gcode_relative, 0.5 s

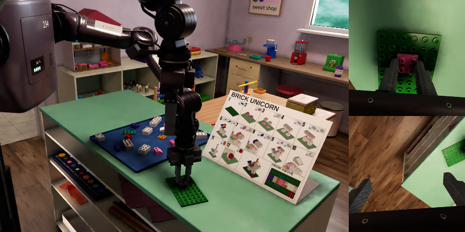R 488 -154 377, 0 0 -100, 0 100 0, 110. L 529 130 29, 0 0 -100, 92 39 0, 24. Base. Camera 509 -782 644, -2 92 -38, 100 4 5

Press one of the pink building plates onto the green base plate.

T1 G91 G1 X-1.2 Y0.0 Z0.5
T2 G91 G1 X-0.2 Y-0.2 Z-9.6 A0.0 B0.0 C-0.3 S0.2
